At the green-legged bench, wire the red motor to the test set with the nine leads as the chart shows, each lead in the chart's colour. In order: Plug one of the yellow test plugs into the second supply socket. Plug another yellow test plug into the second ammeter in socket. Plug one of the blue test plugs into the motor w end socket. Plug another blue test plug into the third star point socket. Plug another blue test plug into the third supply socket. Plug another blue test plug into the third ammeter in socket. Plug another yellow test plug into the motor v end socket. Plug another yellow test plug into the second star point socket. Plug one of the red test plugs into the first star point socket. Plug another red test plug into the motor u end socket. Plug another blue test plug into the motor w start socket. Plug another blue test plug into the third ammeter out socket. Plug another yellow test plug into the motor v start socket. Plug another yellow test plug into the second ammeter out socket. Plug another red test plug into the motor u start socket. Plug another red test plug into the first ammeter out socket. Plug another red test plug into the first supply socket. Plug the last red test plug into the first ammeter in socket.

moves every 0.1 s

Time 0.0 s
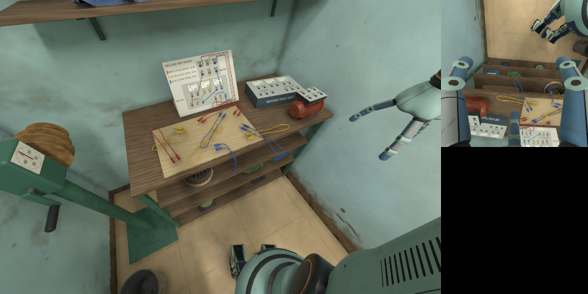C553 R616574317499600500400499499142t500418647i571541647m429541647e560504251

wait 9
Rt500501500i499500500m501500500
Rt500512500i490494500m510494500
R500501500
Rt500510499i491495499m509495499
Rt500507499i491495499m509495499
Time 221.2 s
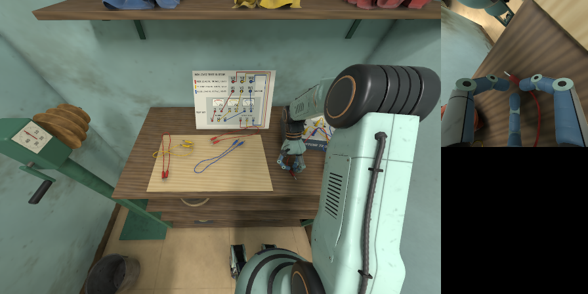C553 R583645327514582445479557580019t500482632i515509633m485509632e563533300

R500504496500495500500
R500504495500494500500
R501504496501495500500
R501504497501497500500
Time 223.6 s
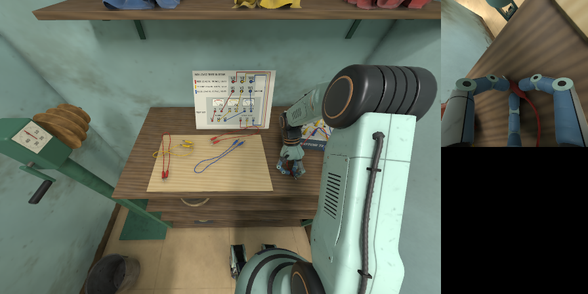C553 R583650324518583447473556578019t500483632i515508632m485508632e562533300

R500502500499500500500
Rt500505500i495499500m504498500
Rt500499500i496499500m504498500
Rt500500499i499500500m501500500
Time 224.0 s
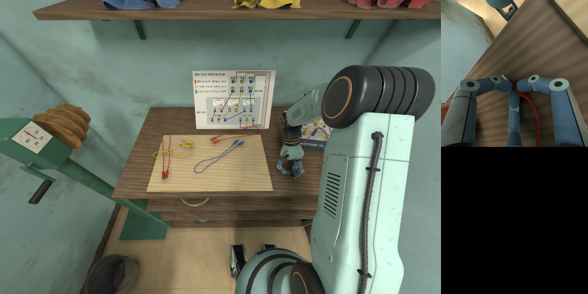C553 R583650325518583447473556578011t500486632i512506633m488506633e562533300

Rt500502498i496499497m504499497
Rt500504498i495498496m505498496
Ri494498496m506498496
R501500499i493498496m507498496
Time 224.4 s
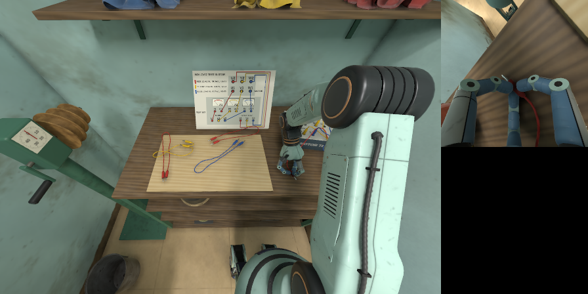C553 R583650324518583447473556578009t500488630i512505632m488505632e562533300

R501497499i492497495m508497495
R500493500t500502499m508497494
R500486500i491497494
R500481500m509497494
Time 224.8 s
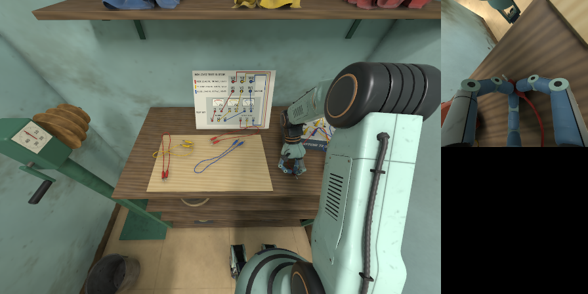C553 R583645324518583447473556578008t500490630i512505632m488505632e562531299

R500478500t500501500
R500480500
R500488500m509498494
Ri491498494
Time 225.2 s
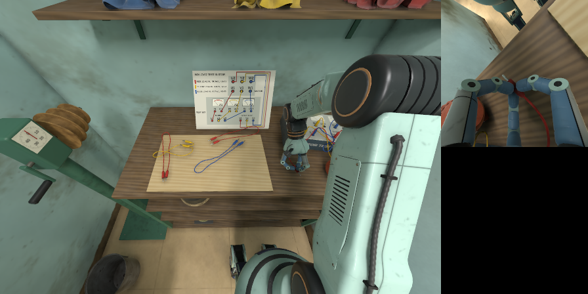C553 R583639324518583447473556578008t500490630i512505632m488505632e561527295

hold
hold
Rt500500501
Ri490498494
hold
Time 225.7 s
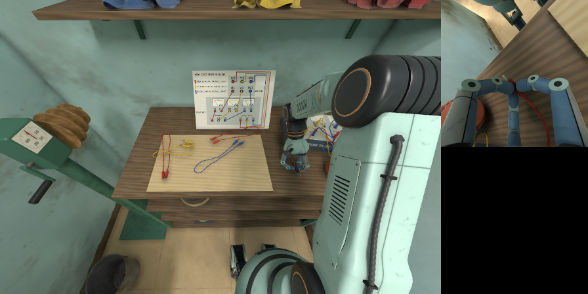C553 R583639324518582447473557578008t500490630i512505632m488505632e561528295

R500499500m510498494
R500493500
R501485501500501499500i490499493
R504476502504504497500
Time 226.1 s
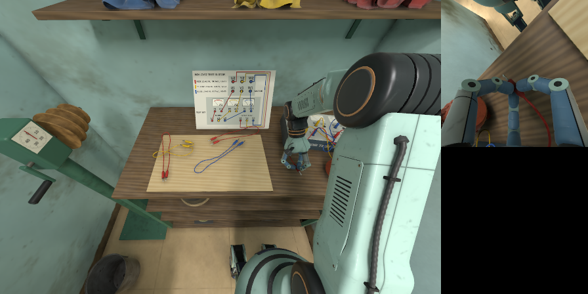C553 R583636324519582447474557578008t500490630i512505632m488505632e561526294

R508470503510507496500t500500501m510499493
R516463507518513493500
R524460511524520490500
R534461515527526490500
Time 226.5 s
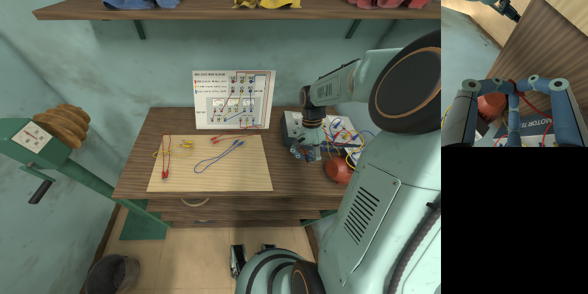C553 R589623327519590461491541591008t500490630i512505632m489505632e562515279

R540467517526530491500
R544471518524533491500t500499501
R545472515522534491500
R546469508522535490500
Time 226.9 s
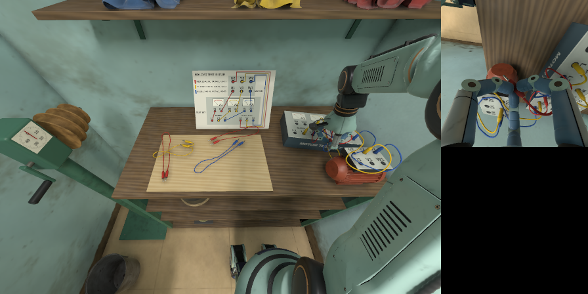C553 R607608336521597488539502592008t500490630i512505632m489506632e564510269

R543469499522533488500
R542470488525531487500t500500501
R538478480526527487500
R528498482523521488500
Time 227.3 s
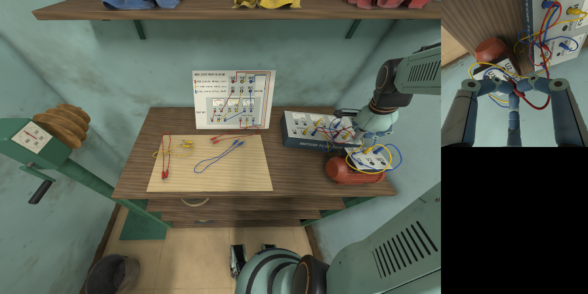C553 R626596334536593509574465557009t500489631i512505632m489506632e562505257

R515519488517514491500
R505525495511507495500i489499493
R500520499506503498500
R499512499
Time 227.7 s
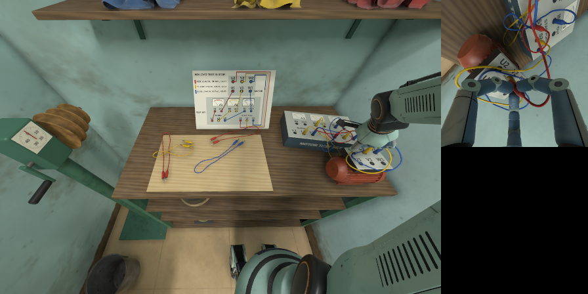C553 R633603330549585522579447531009t500489631i512506632m489506632e561505254

Rt500499501
hold
hold
R500503500
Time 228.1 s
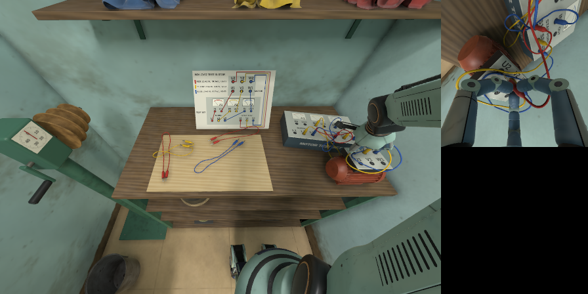C553 R632604330549584522578446531009t500489631i512506632m488506632e561505255

R499505499
R499505499
R500505499
R501503496i489499493
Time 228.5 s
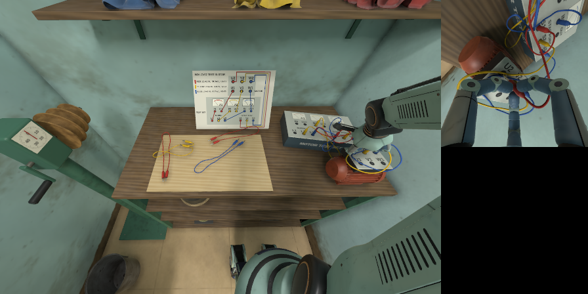C553 R632606330549584522578446531009t500489631i512506632m488506632e561505256

R502501493
R503500492
R503500493
R502500495
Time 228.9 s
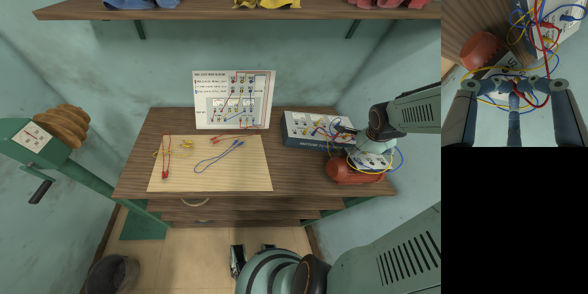C553 R633606327549584522578446531009t500489631i512506632m488506632e561504254

R500500499
R497500508
R495500515
R494500516
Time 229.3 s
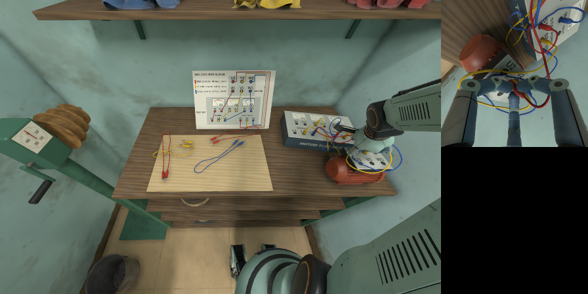C553 R632606330549584522578446531009t500488631i512506632m488506632e561505256

R495500513
R496500510
R497500507
R499500504
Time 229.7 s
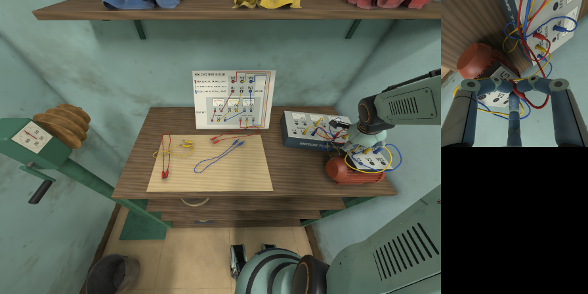C553 R631606334549584522578446531009t500488631i512506632m488506632e562506258

R500500500
R502500494
R504499488
R504498488
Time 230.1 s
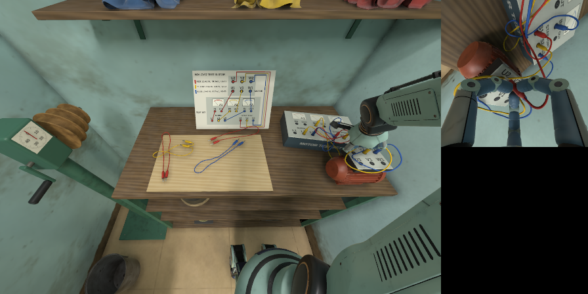C553 R631606333549584522578446531009t500488631i512506632m488506632e562505257

R503497492
R502498496500500499500
hold
hold
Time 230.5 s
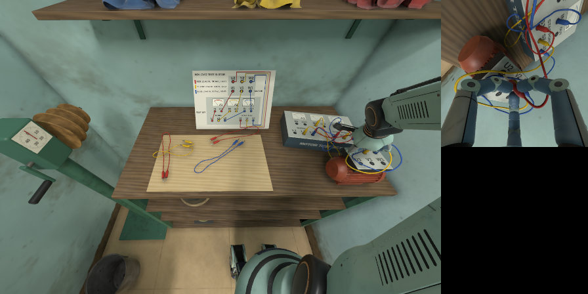C553 R632605330550584522578446531009t500488631i512506632m488506632e561505255

R500502500
R500503500
R500502500
R500501501
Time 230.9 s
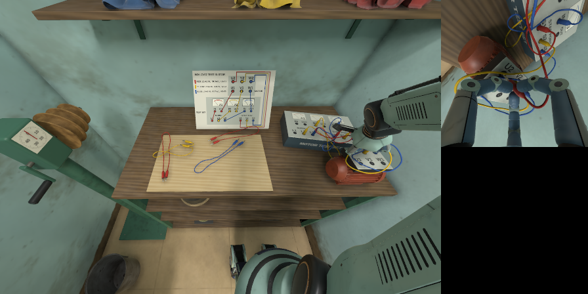C553 R632606330550584522578446531009t500488631i512506632m488506632e561505255

R497501503m511499493
R495501506i490499494
R493500509
R491500510
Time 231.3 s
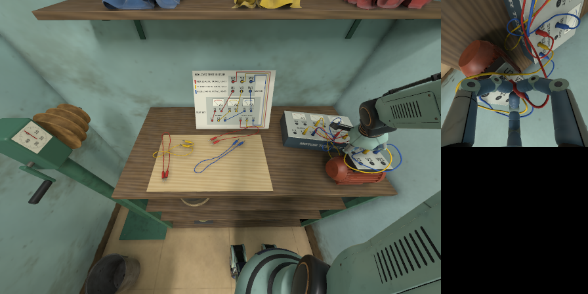C553 R630606332550584522578446531009t500488631i512506632m488506632e561505257

R491500511
R491500511
R492500509
R494500507
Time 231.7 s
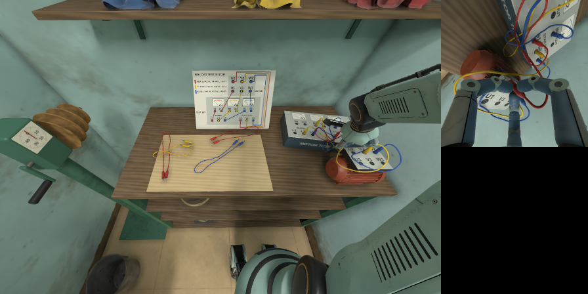C553 R626606337550584522578446531009t500488631i512506632m488506632e561506259

R497501504
R498502502
hold
R500501500
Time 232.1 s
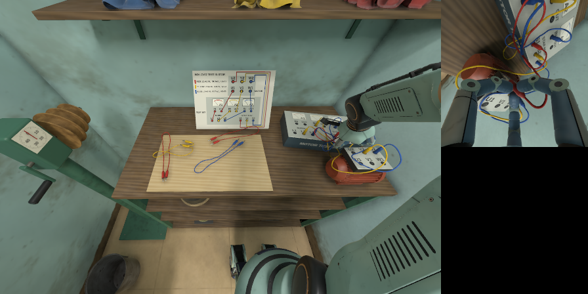C553 R625607338550584522578446531009t500488631i512506632m488506632e561506259

hold
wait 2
R500497499
R501494497
R506496492
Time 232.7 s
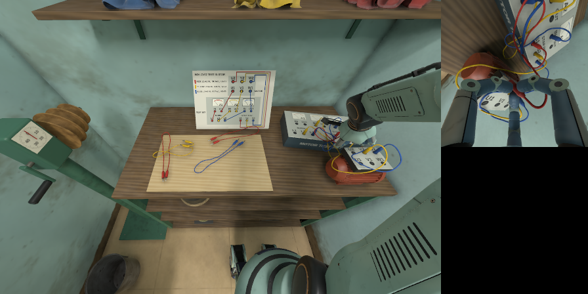C553 R626606337550584522578446531009t500488631i512506632m488506632e561506258

R511499487
R514502485
R513503484
R511502484
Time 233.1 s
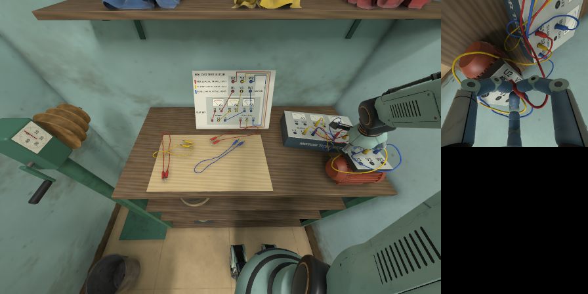C553 R630606332550584522578446531009t500488631i512506632m488506632e561505256

R508500485
R506499488
R504500490
R503500494
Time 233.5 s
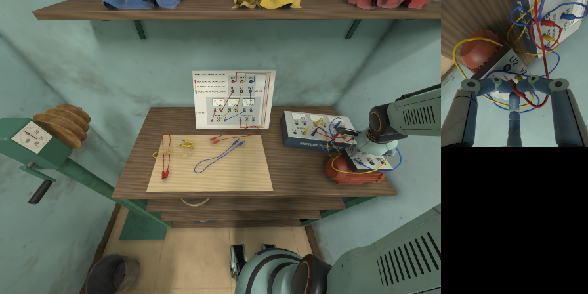C553 R634606326550584522578446531010t500488631i512506632m489506632e560504253

hold
R498499504
R495499511
R496498512
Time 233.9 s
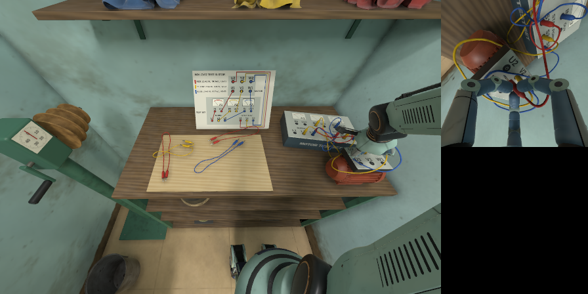C553 R633606327550584522578446531010t500488631i512506632m489506632e561504254

R497498509
R498499505
Rt500501500
hold
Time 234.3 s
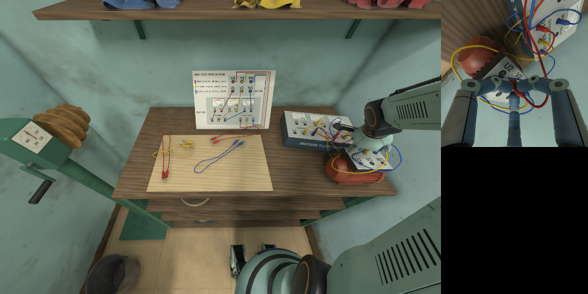C553 R632605330550584522578446531010t500488631i512506632m489506632e561505255

hold
hold
R500502500
R500504500
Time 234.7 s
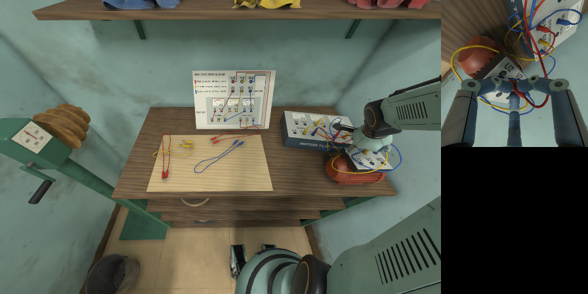C553 R632606330550584522578446531010t500489631i512506632m489506632e561505255

R500505500
R500504500
R500503500
hold
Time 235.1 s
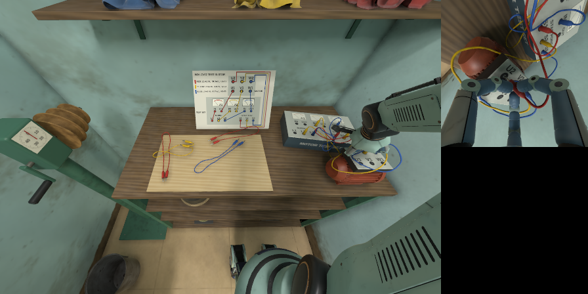C553 R632607330550584522578446531010t500489631i512506632m489506632e562505256

hold
hold
R499499500t500503498i486497490m514496490
R497499499t500504497i485496489m515496489
R495500498
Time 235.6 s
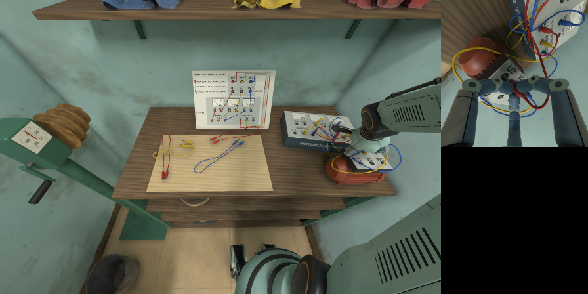C553 R631607329550584522578446531008t500491629i512506632m489506632e561505256

R494500498t500502499i485497490
R495501498t500500501m515497490
R497503499
R499505499t500503498i488494491m512493491
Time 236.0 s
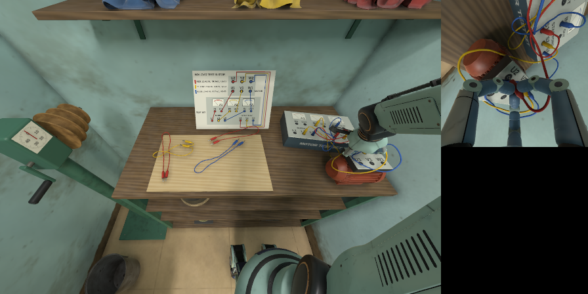C553 R630608329550584522578445531007t500492630i512506632m489507632e561505255

R499506500500500501500
R499507500
R500507500
R500505500
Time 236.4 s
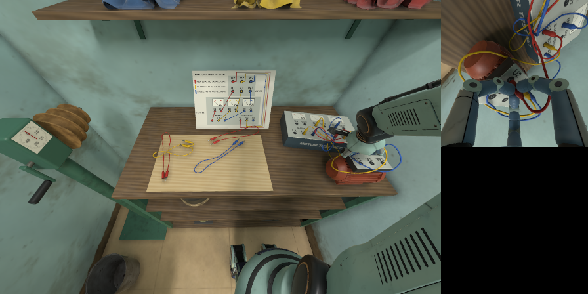C553 R630610329549584522578446531007t500492629i512506632m488506632e561505256

hold
Rt500502499
hold
Rt500501499i492496495m508496494
R500503500t500501500i498499499m502499499
R501501500499500501500t500498500i501501500m499501500
R502499500498500504500t500496500i503502500m497502500
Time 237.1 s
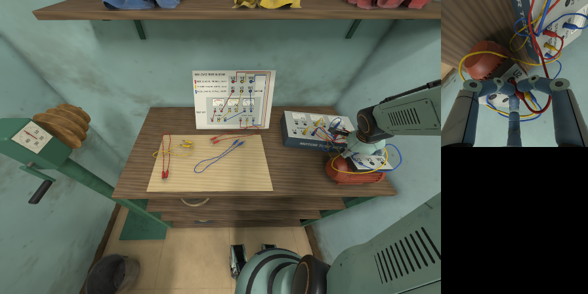C553 R630610329548585522579447532009t500492629i513506632m487507632e561505256

R503497500496501508500t500494500i504503500m496502500
R503496501493501513500i503502500m497502500
R503497502492500516500
R504497502492500517500t500497502
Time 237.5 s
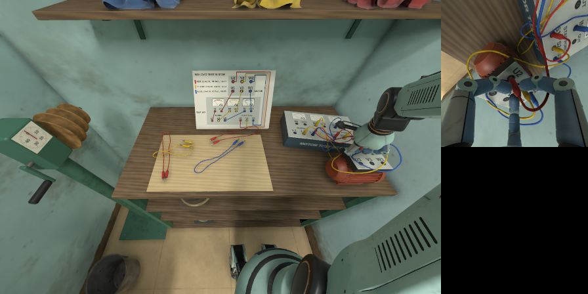C553 R630608329530595512588468535017t500486629i516508632m484509632e565506259

R503498502493500516500t500496503
R502499501496500509500t500496503i500501501
hold
hold
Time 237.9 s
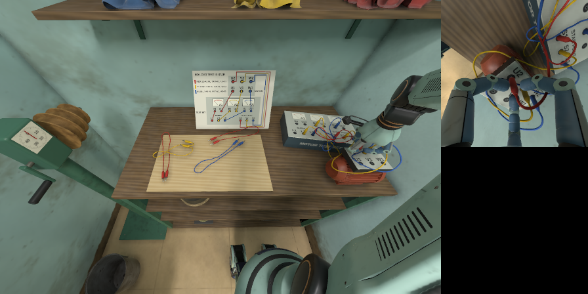C553 R631608329519598507591480537021t500482632i516509633m484509632e570509264

Rt500499501
Rt500503501i497498500m503499501
Rt500505501i496497500m504498501
Rt500505500i496497500m504498500
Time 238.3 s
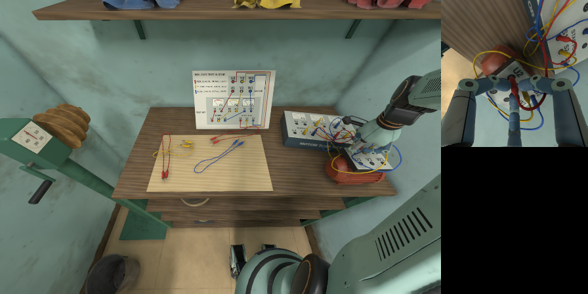C553 R631608329519598507591479537014t500486633i513507633m487508633e569509264

Rt500505500i495498500m505497500
Rt500505500i495498500m505497500
Rt500499500i500500499m505497500
Rt500505496i493496495m507496495
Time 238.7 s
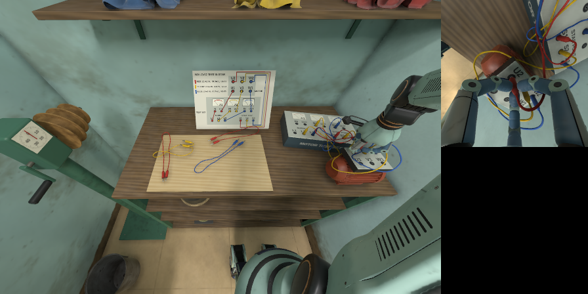C553 R631608329519598507591479537009t500487634i512507633m490506634e569509264

Rt500511492i485491488m513492488
Rt500513492i484491488m514492488
R500502501t500513492i484491488m515492488
R501504501501499500500t500514490i483490486m516491486
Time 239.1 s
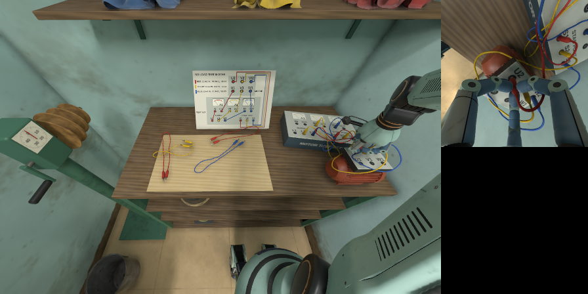C553 R631608329519598507591480537007t500488633i510507633m491505632e570509264

R502506501t500515489i481489484m518490484
R502508501i480488483m518490483
R502510502
R502511502t500515490
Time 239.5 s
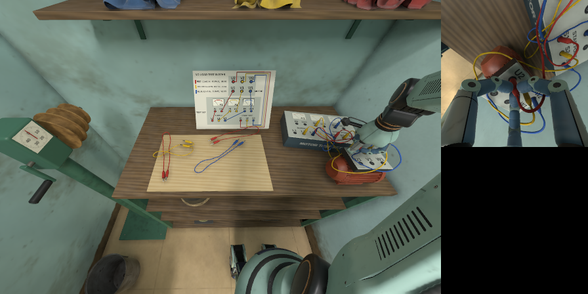C553 R631610329519598508591480537007t500489632i510507632m491505632e570509264

R502512501
R502511501
R502513502
R502515502
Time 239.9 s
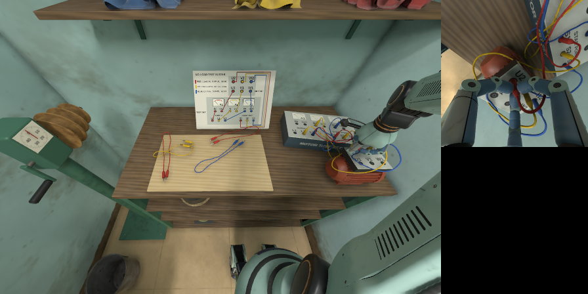C553 R631611330519598509590479537007t500489631i510508632m491506631e571509265

R502501502
hold
hold
hold
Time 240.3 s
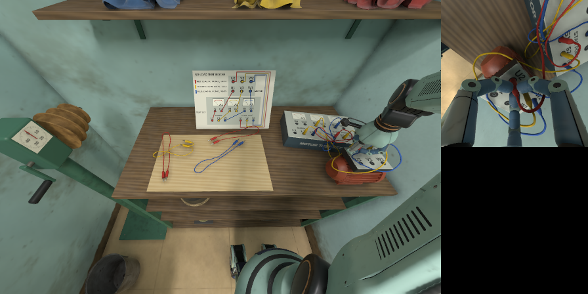C553 R631610329519598508591480537007t500489632i510507632m490506632e570509264

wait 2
R502503501i482488484m518490485
Rt500509493i487491489m512493490
Rt500500498i498497497m502499497
R501501501t500494500i505501500m495503500
R498495500t500494501i505502501m494504501
R492487499500499499500t500494502i505503501m494504502
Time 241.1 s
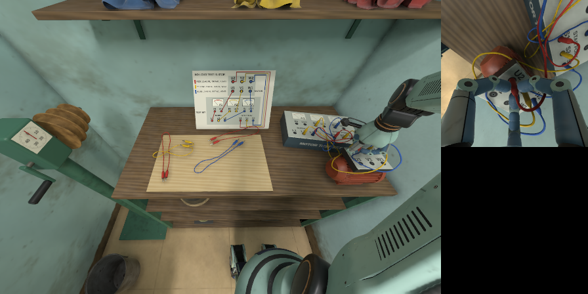C553 R630609329519598508591480537015t500484632i513508632m487507631e569509263

R481480499499492498500t500498501i503502501m497502501
R470478501498483498500i501500500m500500501
R455485506497472496500t500501500m501500500
R445495511496463494500
